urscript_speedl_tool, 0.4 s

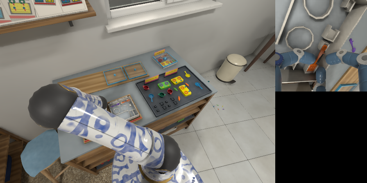R -254 742 412, -30 89 34, -37 -44 82, 20, tips 0 -20 132, 14 9 133, -16 9 132. Base. Camera 781, 0 79 61, 100 0 0

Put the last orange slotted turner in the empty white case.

speedl(in_tool([0.001, -0.003, -0.008, 0.01, 0.00, 0.00]), a=5)
rq_move(236)
set_thumb([0.000, 0.008, -0.005])
set_index([-0.013, -0.008, -0.007])
set_middle([0.013, -0.007, -0.007])
set_base([0.000, 0.000, 0.000])
